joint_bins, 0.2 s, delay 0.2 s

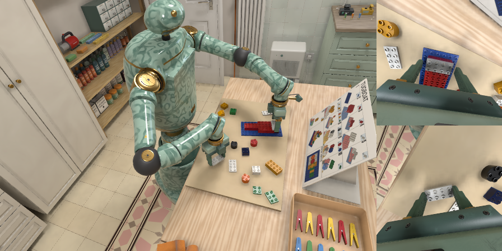R joints 63 64 -75 129 101 -104 -47, 357 -266 33, 0 0 -100, 59 81 0, 62. L joints 83 -2 -80 50 106 -107 -83, 575 -2 55, 1 -1 -100, 21 -98 1, 78. Torso joints 325. Base. Camera 559 -859 834, -34 65 -68, 93 36 -13

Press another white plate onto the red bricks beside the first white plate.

140 96 126 107 138 115 118 122 135 149 123 151 142 124 139 110 128 128 128 128
